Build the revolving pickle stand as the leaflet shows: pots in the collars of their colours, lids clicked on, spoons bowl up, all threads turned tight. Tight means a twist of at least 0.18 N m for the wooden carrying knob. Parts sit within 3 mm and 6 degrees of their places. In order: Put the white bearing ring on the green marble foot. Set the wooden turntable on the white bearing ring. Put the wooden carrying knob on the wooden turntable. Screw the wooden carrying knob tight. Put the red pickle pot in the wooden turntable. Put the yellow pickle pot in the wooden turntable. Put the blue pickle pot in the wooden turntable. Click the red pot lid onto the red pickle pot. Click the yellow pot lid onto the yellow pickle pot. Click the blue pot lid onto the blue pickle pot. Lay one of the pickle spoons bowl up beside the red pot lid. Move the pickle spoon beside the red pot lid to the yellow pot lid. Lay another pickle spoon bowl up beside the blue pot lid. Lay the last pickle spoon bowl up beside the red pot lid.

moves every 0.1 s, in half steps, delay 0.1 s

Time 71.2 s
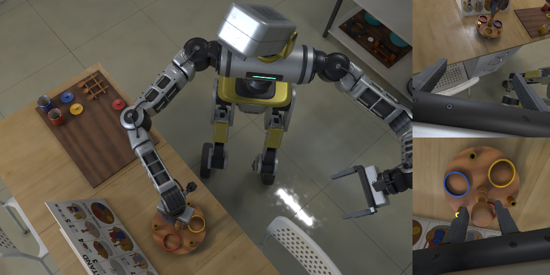C564 R479841339501600500597499478044e447785403 L600785341424564491485496599110e665786404

R500500500500474500500
hold
hold
R500500500500502500460
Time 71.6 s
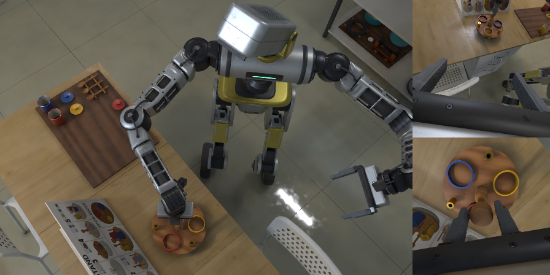C564 R479841339501600500600499499044e447785403 L600785341424564491485496599110e665786404

R500500500500500500460
R500500500500500500467
hold
R500500500500506500500
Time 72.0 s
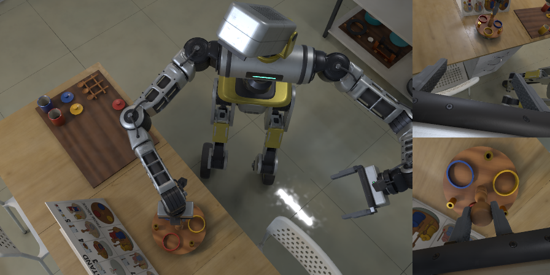C564 R480841339501600500600499498032e447785403 L600785341424564491485496599110e665786404

R500500500500542500500
R500500500500584500500
R500500500500604500500
R499500501500610500500
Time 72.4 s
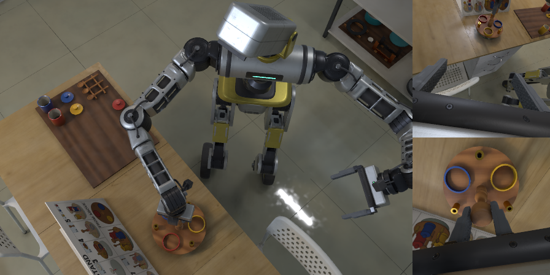C564 R480841339501600500586499449032e447786403 L600785341424564491485496599110e665786404

R499500501500610500500
R497500500500610500500e504516502
R496500501500610500500
R497500503500612500500
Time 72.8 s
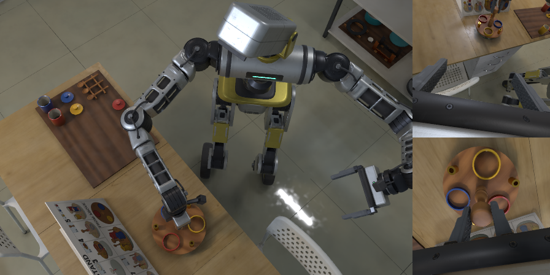C564 R480841338501600499531499405032e448789403 L600785341424564491485496599110e665786404

R497500503501612501500
R496500504500610500500
R496500504500610500500
R496502504503610500500
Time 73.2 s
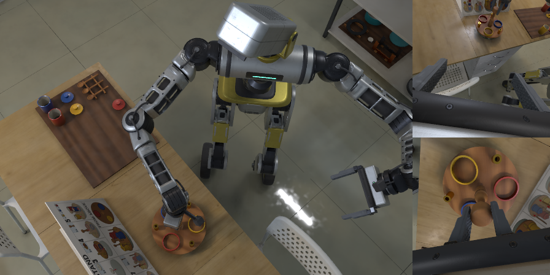C564 R480841338500600498451499413032e448790404 L600785341424564491485496599110e665786404

R497502505503610500500
R497500505503612500500
R498502507503612500500
R498500507501610499500
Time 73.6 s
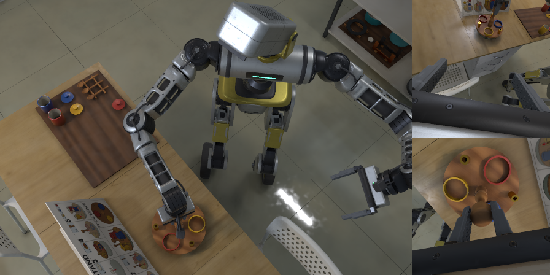C564 R480841338499600499401499488032e449792403 L600785341424564491485496599110e665786404

R498500507501610499500
R500502506503610497500
R501502507503610497500
R501502507501608499500
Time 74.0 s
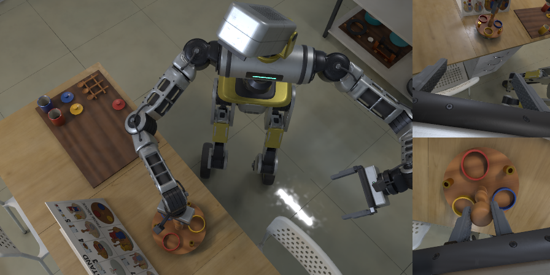C564 R479841338499600499418499557032e450795403 L600785341424564491485496599110e665786404

R503502506501590499500
R503502506501568499500
R503500506500556497500
R503500506500554497500
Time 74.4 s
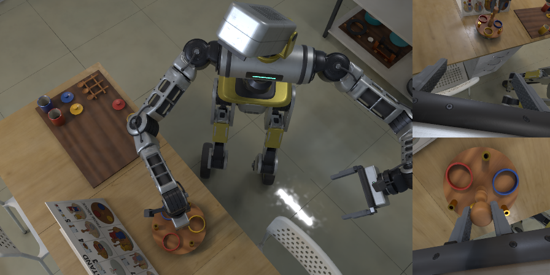C564 R479841338499600500466499594032e451797404 L600785341424564491485496599110e665786404

R504500504500556497500
R504500504501556499500
R504500504500556500500
R504500504500556500500
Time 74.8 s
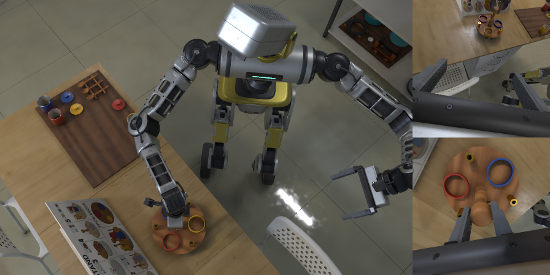C564 R479841338499600501507499600032e452798404 L600785341424565491485496599110e665786404

R503500503499556499500
R503500503501554499500e507516505
R501500504501538499500
hold
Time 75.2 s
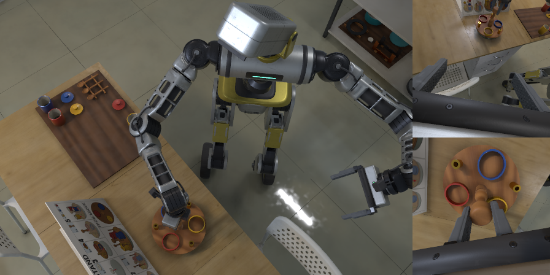C564 R479841338500600500543500590032e453800404 L600785341424565491485496599110e665786404

hold
R500500500500500500500
hold
hold
hold
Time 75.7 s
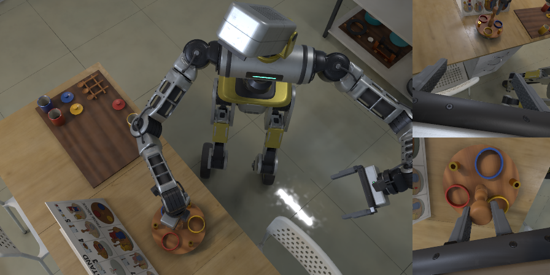C564 R479841338500600500546500589032e453800404 L600785341424564491485496599110e665786404

R501500501500500500514
hold
hold
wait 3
R485494508500502500500
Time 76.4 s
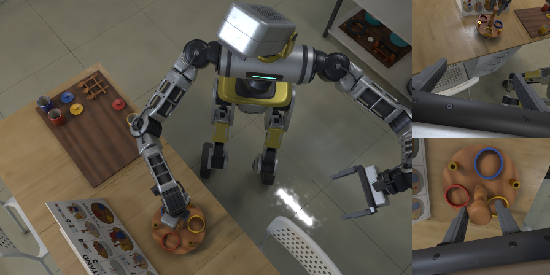C564 R479841339500600500546500589046e453801404 L600785341424564491485496599110e665786404

R468488518501502501500
R452484530503500503500
R441482539504494504503
R428480554505484512500e442470544
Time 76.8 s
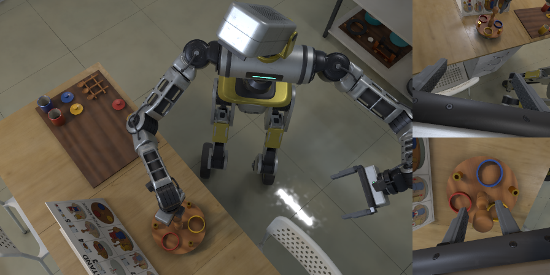C564 R472838343499600501546500589047e446799409 L600785341424564491485496599110e665786404

R418480571509476519508e430450554
R416482580510472523500e434450562
R420486585509472525509e444466572
R423488585506472524500
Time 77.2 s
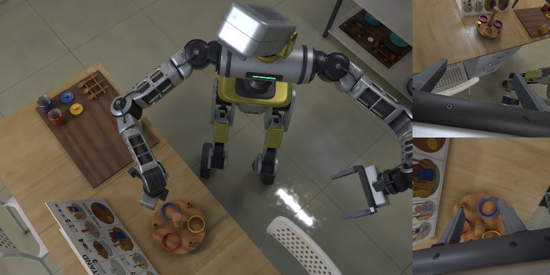C564 R452834361481598505527500596066e432790423 L600785341424564491485496599110e665786404

R425488581506474522506
R434488570503482516500
R444490558502490509500
R462492539
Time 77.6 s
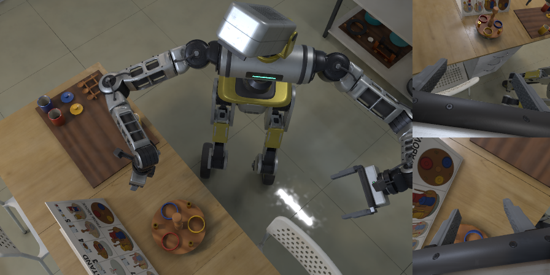C564 R438831377469595503512501599072e424783440 L600785341424564491485496599110e665786404

R477494523
R488498511
R496500504501500501500
hold
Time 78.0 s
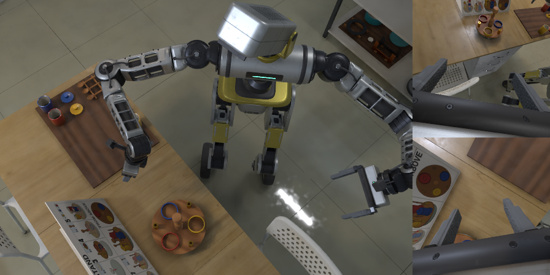C564 R435831380469595504512500599072e423781444 L600785341424564491485496599110e665786404

hold
hold
R500498497
R502498493499496499500
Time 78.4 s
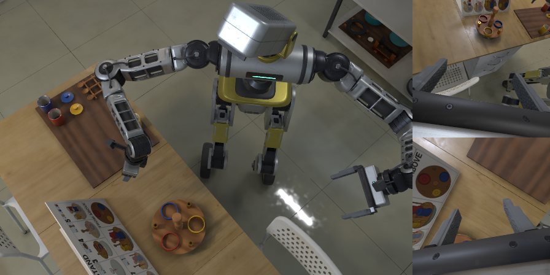C564 R435831380468595504512500599072e423781443 L600785341424564491485496599110e665786404

R505496488497492497500
R507494481496490496500
R509492471492486494500e503512495
R510490464491482492500e503514495
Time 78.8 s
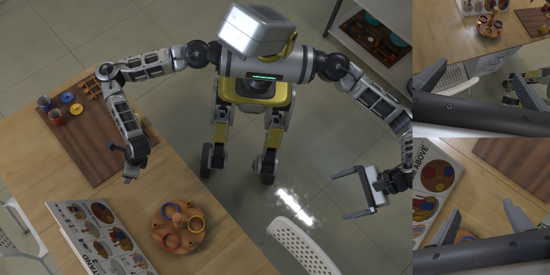C564 R436829375471596498504503600072e423782442 L600785341424564491485496599110e665786404

R513488461489480494500e506518489
R514484455488476492500e506520489
R514484453486474491500e506522492
R511480450482472492500e509524489
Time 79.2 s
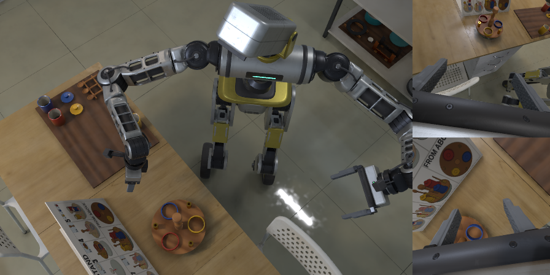C564 R439826365480596483485514598072e425786440 L600785341424565491485496599110e665786404

R511476447481470493500e509526492
R506474446478470493500e512530489
R501472448478470493500e513536494
R496472450476470494500e513534496
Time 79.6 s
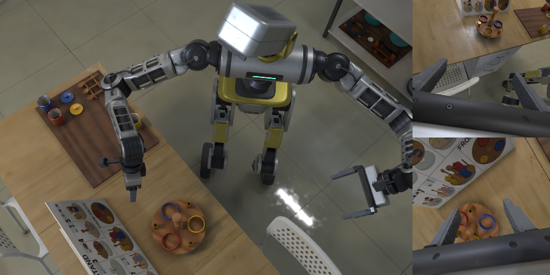C564 R440821354489594467467528590072e427793438 L600785341424564491485496599110e665786404

R488470454473472497500e514536498
R477472459470474500500e515540502
R466474466470476503500e518544505
R453478475471480504500e519544510
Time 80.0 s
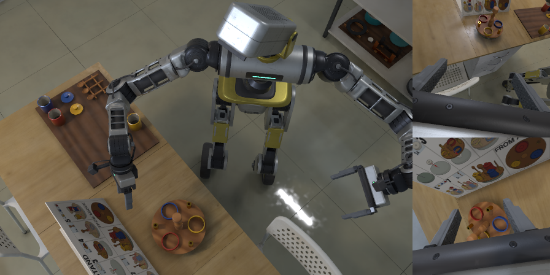C564 R434814345500583444449548571072e431801438 L600785341424564491485496599110e665786404

R441484485471484507500e520544514
R427490496471488510500e523546517
R414498509474492513500e524546521
R405508523476498516500e526544525
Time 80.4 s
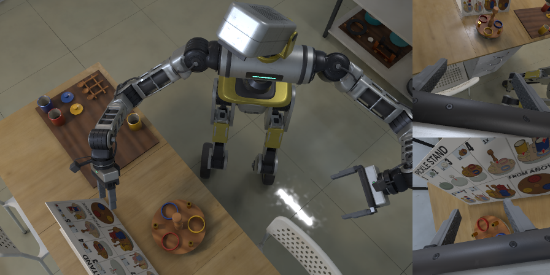C564 R420812344500572430440556557072e436811442 L600785341424564491485496599110e665786404

R397520538479502519500e527544530
R392530554483506520500e529542533
R388538570487510522500e529540536
R388544587492512524500e529538538
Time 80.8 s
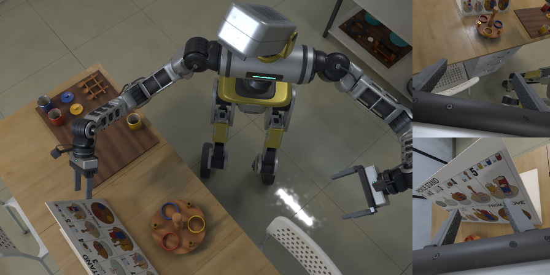C564 R397818356488561422434554552072e442820449 L600785341424564491485496599110e665786404

R390552602496514525500e530534540
R396558615501518526500e532530541
R404560626506518524500e530526543
R415560636510518523500e530524543
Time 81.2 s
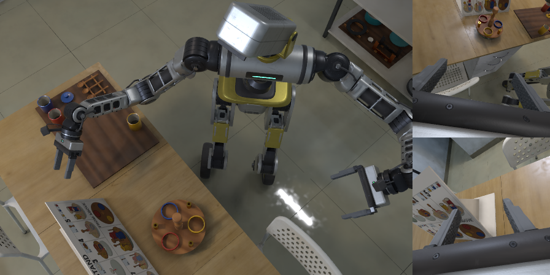C564 R374830380468557424432542560072e448827458 L600785341424564491485496599110e665786404

R424558640512520522500e530520540
R437556642514518522500e530518540
R448552640517518519500e528514540
R458548637518516517500e526512535
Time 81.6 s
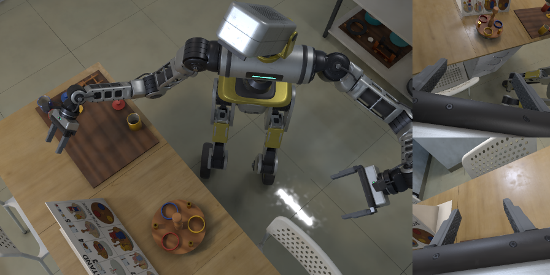C564 R360843412450557435435525572072e454831467 L600785341424564491485496599110e665786404

R467540629519514515500e524508532
R478534619518514514500e521506529
R483528607515512511500e520506525
R488522591515510508500e515504519
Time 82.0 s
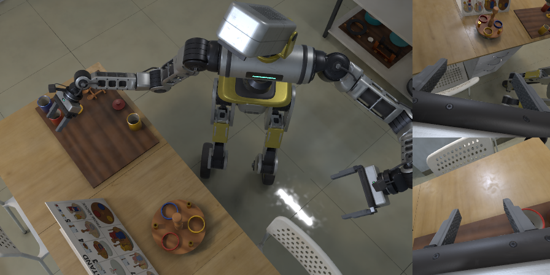C564 R354850438438559448441509580072e459832474 L600785341424564491485496599110e665786404

R493516573514508506500e512502516
R497512556510506505500e511502512
R498508537505504503500
R499504520
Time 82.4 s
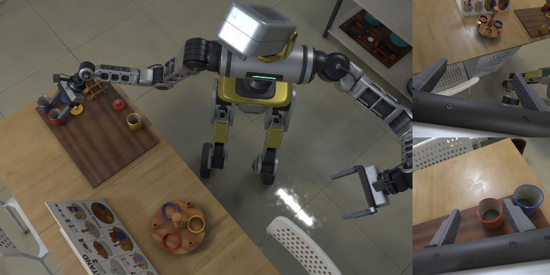C564 R353853451434560455444500583072e461832477 L600785341424564491485496599110e665786404

R500502506
R500502500500502500500
hold
hold
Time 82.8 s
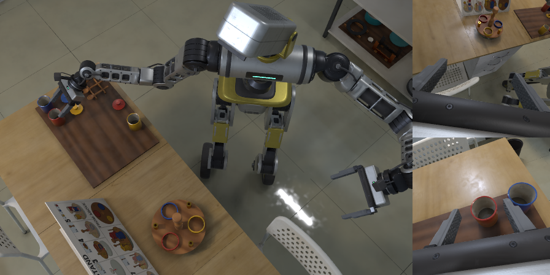C564 R353853452433560456445500584072e461833477 L600785341424564491485496599110e665786404

R493514495
R486530491
R481542488
R478546487
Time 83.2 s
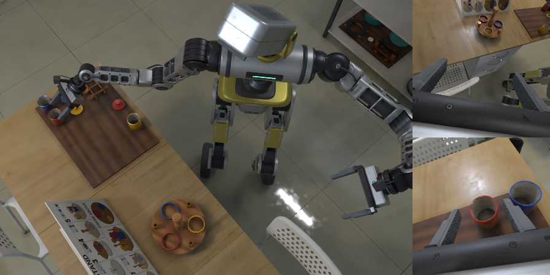C564 R350860450433560456445500584072e460832475 L600785341424564491485496599110e665786404

R481540488
R486530491
R493514495
hold
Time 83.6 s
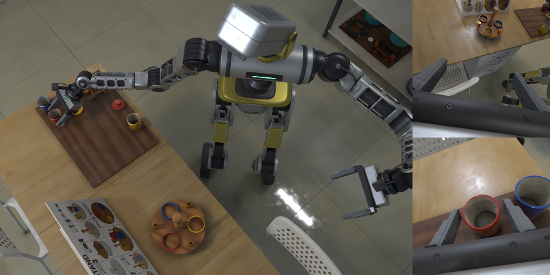C564 R348866448433560456445500584072e457831473 L600785341424564491485496599110e665786404

R500500500
R501502501500500500460
R500500500500500500460
R500500500500500500460
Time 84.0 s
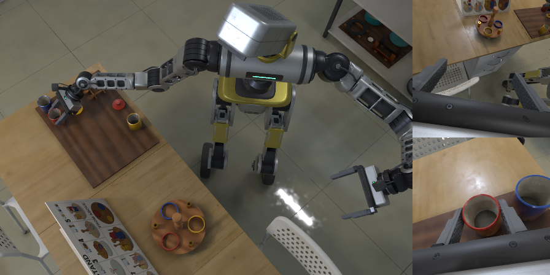C564 R348866448433560456445500584053e457831473 L600785341424564491485496599110e665786404

R500500500500500500490
R500500500500500500490
R500500500500500500490
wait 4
R503486497
R508472491e507506496
R521466473e519514491
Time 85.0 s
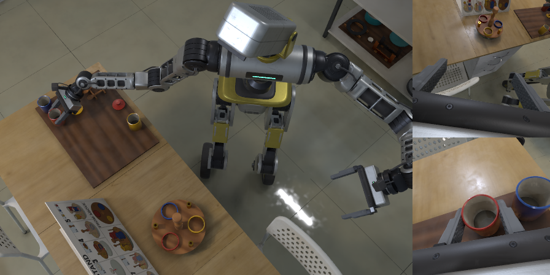C564 R348863447433560456445500584053e458832473 L600785341424565491485496599110e665786404

R538468453500498500500e531520486
R556470431500490500500e539524484
R568470415500484500500
R575472406500474500500
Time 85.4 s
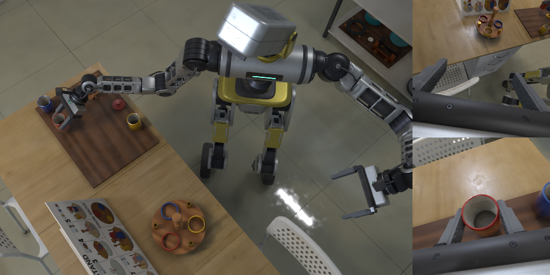C564 R360856434436560453440500580053e465836470 L600785341424565491485496599110e665786404

R578474404500464500500
R580478404500454500500
R582478403499448499500e501500504
R583478404499446499500e493496498
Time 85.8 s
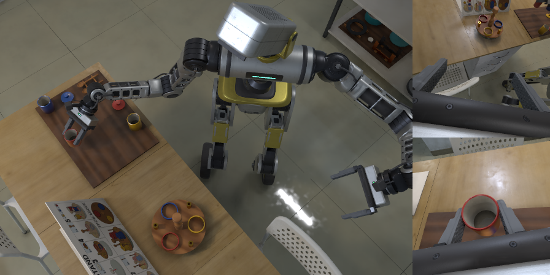C564 R377851413454561435419500558053e469838470 L600785341424565491485496599110e665786404

R585478405499446501500e486494496
R585480405499444501500e481494493
R586482407500444500500e475492484
R587484408500446500500
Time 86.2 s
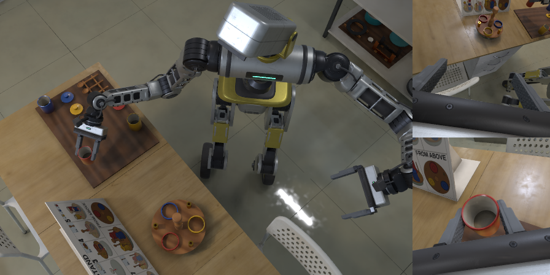C564 R396847392483560422402499521053e465837468 L600785341424565491485496599110e665786404

R586484410499446499500
R587486411499446499500
R588486413500446500500e466488453
R587488414500446500500e469486442
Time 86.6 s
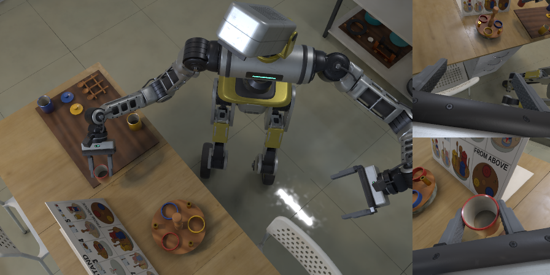C564 R415844373514561422402500482053e459834461 L600785341424565491485496599110e665786404

R587488414499446499500e470480436
R587490417499446499500e473476431
R588492418499446501500e479476422
R589494420499446501500e485472414
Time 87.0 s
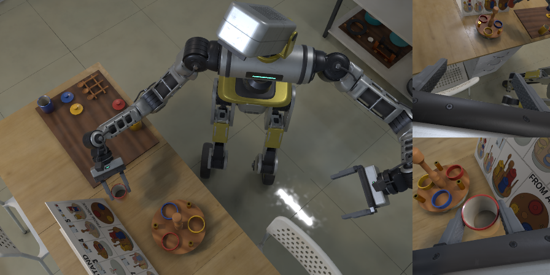C564 R434842355545560434417500444053e453829445 L600785341424565491485496599110e665786404

R588496421500448500500e494466406
R586500423500452500500e504464402
R588506424500456500500e515462403
R588512427500466500500e526464409
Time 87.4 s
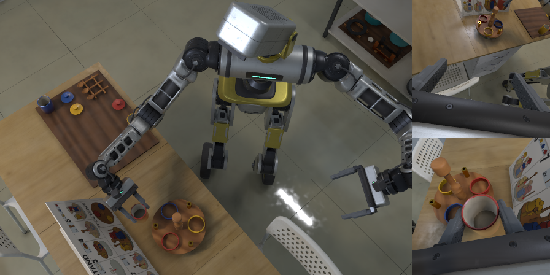C564 R453843338566560455443500418053e453821424 L600785341424565491485496599110e665786404

R585518430500474500500
R575530443499484501500
R565536458499494501500
R545532473
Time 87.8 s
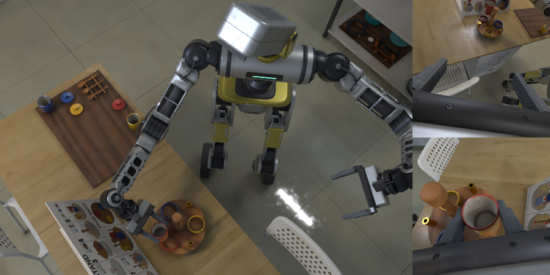C564 R470849325571560464455500411053e461816411 L600785341424565491485496599110e665786404

R526522484500500500500
R510512493
hold
R500500500
